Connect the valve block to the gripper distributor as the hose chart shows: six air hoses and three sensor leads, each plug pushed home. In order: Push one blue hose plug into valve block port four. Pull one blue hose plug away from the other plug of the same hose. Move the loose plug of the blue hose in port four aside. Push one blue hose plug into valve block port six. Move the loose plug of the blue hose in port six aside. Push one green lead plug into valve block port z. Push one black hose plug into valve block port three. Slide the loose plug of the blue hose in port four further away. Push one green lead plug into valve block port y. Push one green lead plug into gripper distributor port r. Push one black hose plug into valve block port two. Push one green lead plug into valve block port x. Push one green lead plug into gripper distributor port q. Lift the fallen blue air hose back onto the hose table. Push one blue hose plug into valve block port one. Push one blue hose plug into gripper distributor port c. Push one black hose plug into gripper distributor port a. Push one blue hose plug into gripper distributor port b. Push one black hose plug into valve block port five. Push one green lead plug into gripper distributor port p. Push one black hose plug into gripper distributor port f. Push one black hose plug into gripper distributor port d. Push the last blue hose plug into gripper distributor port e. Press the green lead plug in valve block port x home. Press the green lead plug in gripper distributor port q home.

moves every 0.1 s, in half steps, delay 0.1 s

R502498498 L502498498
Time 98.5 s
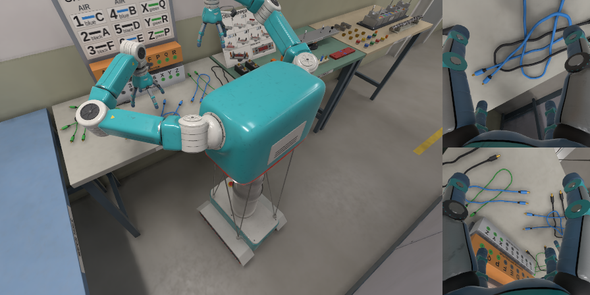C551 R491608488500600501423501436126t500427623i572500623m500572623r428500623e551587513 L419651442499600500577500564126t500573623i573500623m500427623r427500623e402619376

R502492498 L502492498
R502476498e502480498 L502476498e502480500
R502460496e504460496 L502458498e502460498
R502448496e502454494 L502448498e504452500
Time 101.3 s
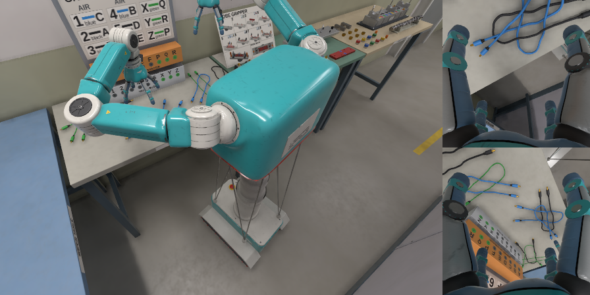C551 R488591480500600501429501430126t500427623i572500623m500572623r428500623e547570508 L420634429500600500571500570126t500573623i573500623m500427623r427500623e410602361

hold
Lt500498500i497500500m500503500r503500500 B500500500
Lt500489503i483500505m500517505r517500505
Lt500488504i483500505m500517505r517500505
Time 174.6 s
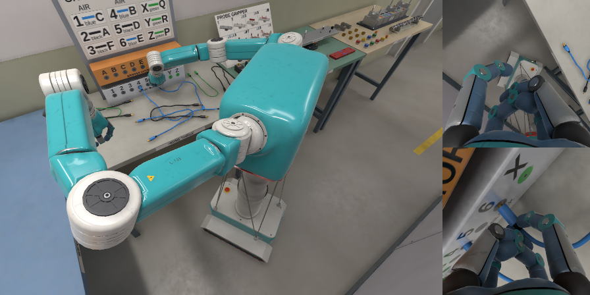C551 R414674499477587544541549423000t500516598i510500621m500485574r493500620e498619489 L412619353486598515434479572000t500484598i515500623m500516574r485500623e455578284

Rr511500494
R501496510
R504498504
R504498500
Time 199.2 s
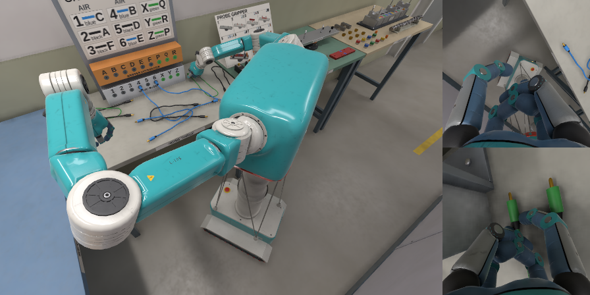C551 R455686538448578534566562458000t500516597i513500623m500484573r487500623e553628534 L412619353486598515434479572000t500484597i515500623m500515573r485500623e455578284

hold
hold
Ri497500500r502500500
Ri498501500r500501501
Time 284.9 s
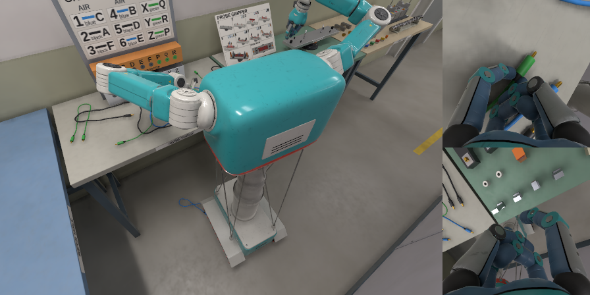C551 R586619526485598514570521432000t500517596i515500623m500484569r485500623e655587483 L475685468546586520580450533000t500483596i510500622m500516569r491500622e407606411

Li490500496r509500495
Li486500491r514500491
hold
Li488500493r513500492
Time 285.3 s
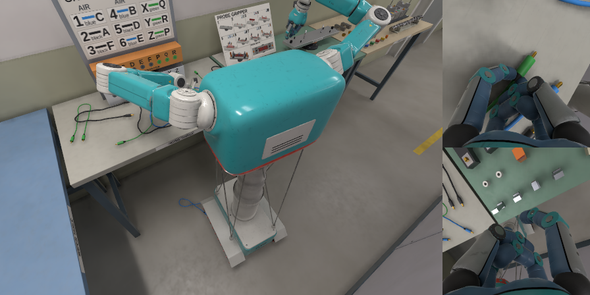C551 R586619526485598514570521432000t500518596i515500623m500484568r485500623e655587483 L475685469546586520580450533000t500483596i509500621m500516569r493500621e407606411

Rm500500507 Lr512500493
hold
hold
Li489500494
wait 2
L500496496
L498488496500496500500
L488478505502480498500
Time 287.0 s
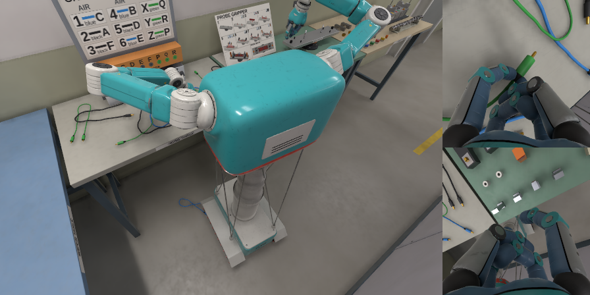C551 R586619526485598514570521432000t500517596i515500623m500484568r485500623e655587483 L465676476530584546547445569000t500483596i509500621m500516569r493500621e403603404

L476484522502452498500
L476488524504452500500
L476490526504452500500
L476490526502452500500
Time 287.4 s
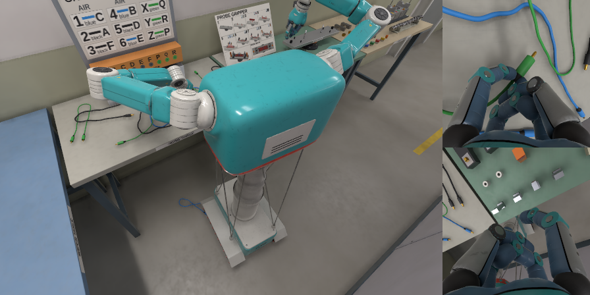C551 R586619526485598514570521432000t500518596i515500623m500484568r485500623e655587483 L458673482510582556515443580000t500483596i509500621m500516569r493500621e404608406

L474490526502452500500e514512523
L474490526502452500500e516508527
L476490526504452502500e521508533
L474490528502452502500
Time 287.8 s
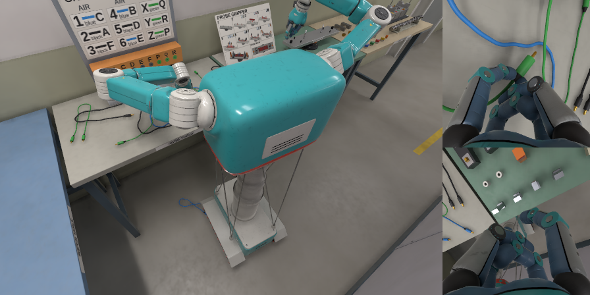C551 R586619526485598514570521432000t500517596i515500623m500484568r485500623e655587483 L453671487492581558489442581000t500482596i509500621m500516569r493500621e406609410

L472488532500454500500
L463488545498460498500
L458490555496468498500
L462504551494482498500
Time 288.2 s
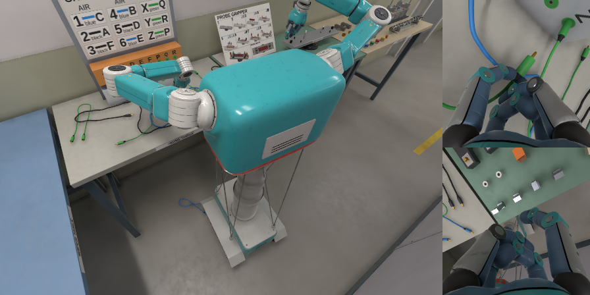C551 R586619526485598514570521432000t500518596i515500623m500484568r485500623e655587483 L445670495473581552463442572000t500483596i509500621m500516569r493500621e411611417

L469516543494494498500
L480520528
L491516515500500498500
L496508504
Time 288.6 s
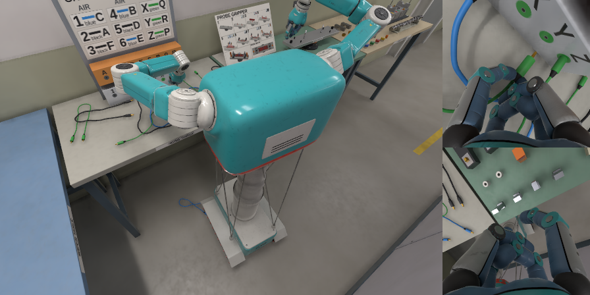C551 R586619526485598514570521432000t500518596i515500623m500484568r485500623e655587483 L438673505470584546456445571000t500482596i509500621m500516569r493500621e415613422

L500500500500500500500
hold
hold
hold
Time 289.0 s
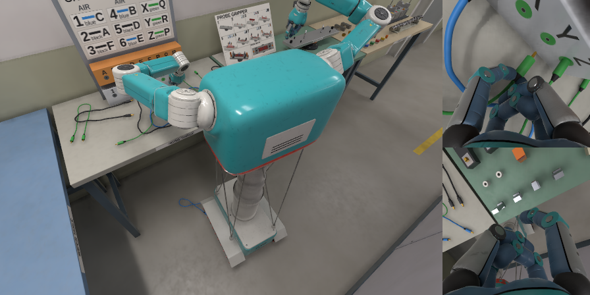C551 R586619526485598514570521432000t500517596i515500623m500484568r485500623e655587483 L438674505471584546456446571000t500483596i509500621m500516569r493500621e416614422

L498496500
L496496504502500500500
L497496508502498502500
L497496508502498502500
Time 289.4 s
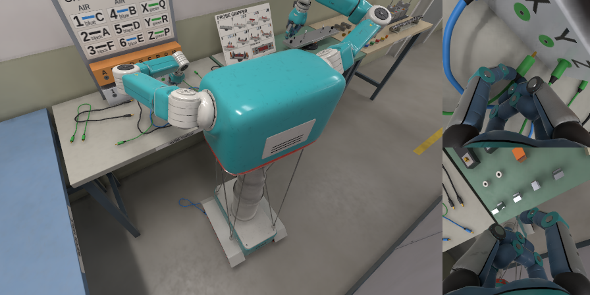C551 R586619526485598514570521432000t500518596i515500623m500484568r485500623e655587483 L437674506470584546455445571000t500483596i509500621m500516569r493500621e416614422

L495496508
L495496508504498500500
L497496508
L497496508502500502500
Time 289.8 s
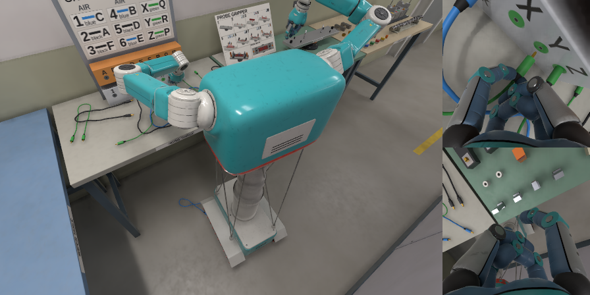C551 R586619526485598514570521432000t500517596i515500623m500484568r485500623e655587483 L436674508469582548455443569000t500482596i509500621m500516569r493500621e417614423

L497496508
L496498506
L496496506
L494494506
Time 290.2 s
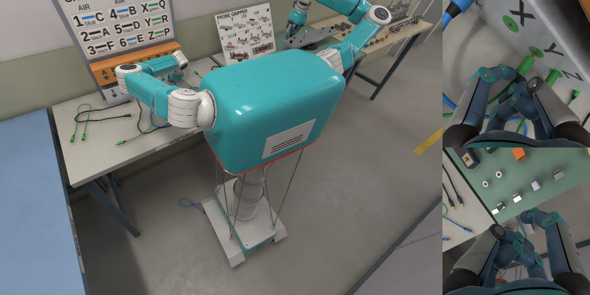C551 R586619526485598514570521432000t500518596i515500623m500484568r485500623e655587483 L435674510469582548455443569000t500483596i509500621m500516569r493500621e418614424

hold
hold
hold
L496496506
L493496513
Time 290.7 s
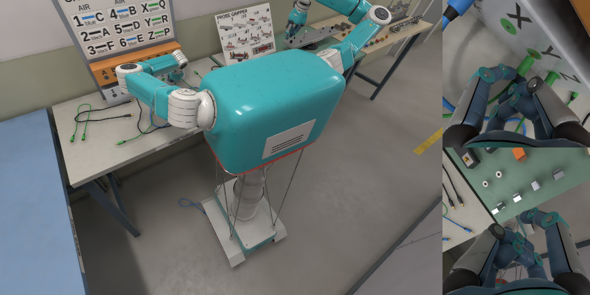C551 R586619526485598514570521432000t500518596i515500623m500484568r485500623e655587483 L435673511469582548455443569000t500483596i509500621m500516569r493500621e418614424

L491498515
L489496515
L487496517
L487496517
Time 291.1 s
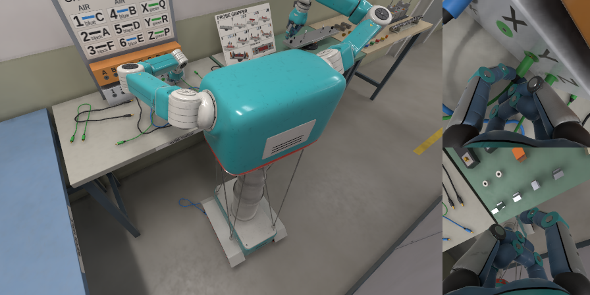C551 R586619525485598514570521432000t500517596i515500623m500484568r485500623e655587483 L434673513469582548455443569000t500482596i509500621m500516568r493500621e419614425

hold
Lr511500494
L494496504
L498496498
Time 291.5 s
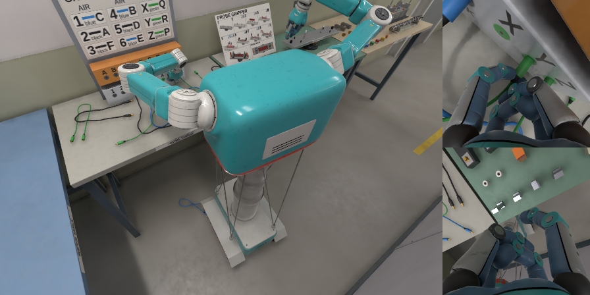C551 R586619525485598514570521432000t500518596i515500623m500484568r485500623e655587483 L434674513469582547455443569000t500483596i510500621m500516569r493500621e419614425

L500496496
L502496494
L502496494
hold
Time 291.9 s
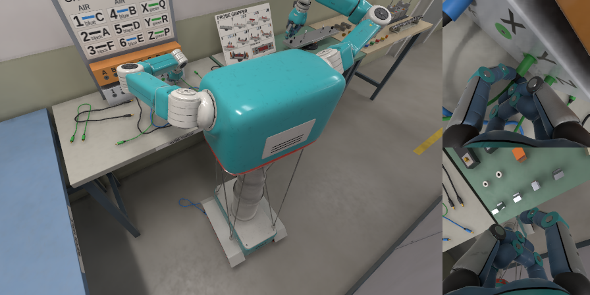C551 R586619526485598514570521432000t500517596i515500623m500484568r485500623e655587483 L434673513469582548455443569000t500482596i509500621m500516569r493500621e419614425

hold
Li507500500r493500500
hold
Li507500500r493500500
Li506500500r492500500
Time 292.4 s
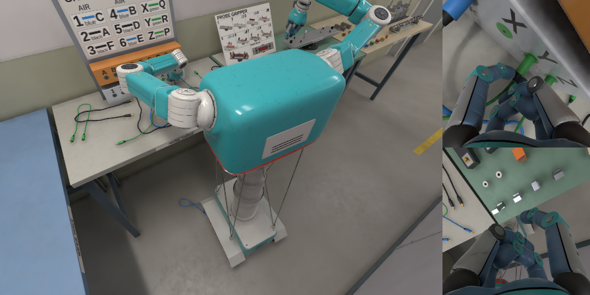C551 R586619526485598514570521432000t500518596i515500623m500484568r485500623e655587483 L434673512469582548455443569000t500483596i512500621m500516569r489500621e418614425

Li502500501r497500501
Li500500502r499500502
Li498500502r501500502
hold
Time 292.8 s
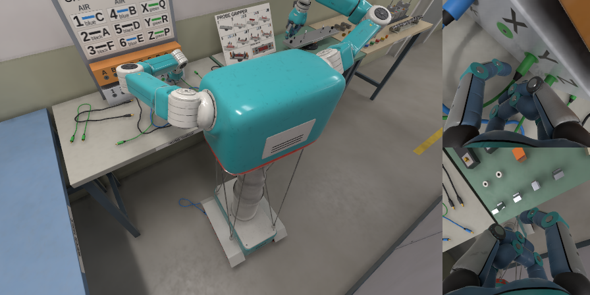C551 R586619526485598514570521432000t500517596i515500623m500484568r485500623e655587483 L434673512469582548455443569000t500483596i517500623m500516569r484500623e418614425

hold
L505486492r501500500e496486498
L509474481500498500500
L503466460500490500500
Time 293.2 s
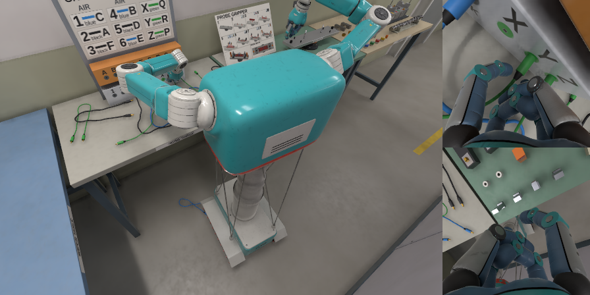C551 R586620526485598514570521432000t500518596i515500623m500484568r485500623e655587483 L434673512469582548455443569000t500482596i515500623m500516569r485500623e418613424

L493468436498480498500
L477476414498468498500
L466488398498458498500
L459494389498452498500
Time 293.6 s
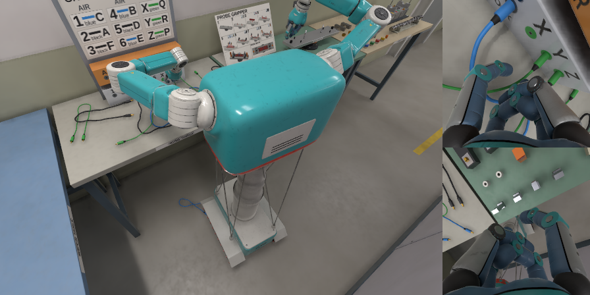C551 R586619526485598514570521432000t500518596i515500623m500484568r485500623e655587483 L433667499463583542445444562000t500483596i515500623m500516569r485500623e412609418

L455496385498450498500
L453500385496450498500e465490443
L453500385496448496500
L453500383498448496500
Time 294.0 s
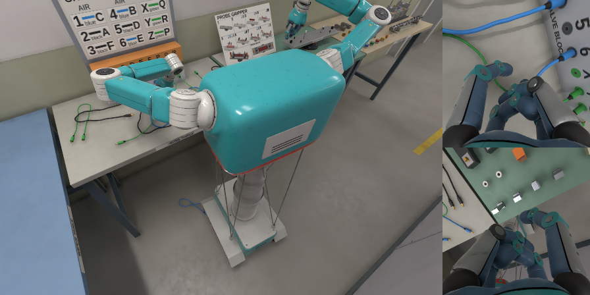C551 R586619526485598514570521432000t500517596i515500623m500484568r485500623e655587483 L422666471451584523424445535000t500482596i515500623m500516569r485500623e402608402

L453500383498448496500
L451500383498448496500
L451500385498448498500
L453500387500450498500
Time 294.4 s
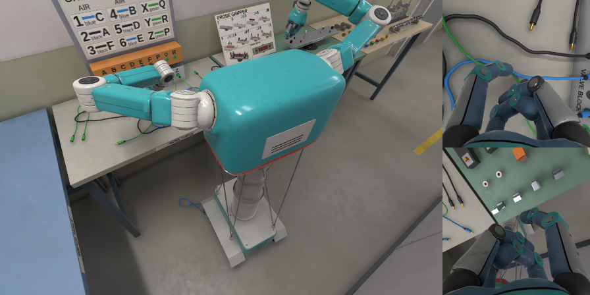C551 R586619526485598514570521432000t500518596i515500623m500484568r485500623e655587483 L413667448448585505415448508000t500482596i515500623m500516568r485500623e398606389

L453500389500450496500
L454506395500454496500e498470420
L459516407500460498500
L467534432500472498500
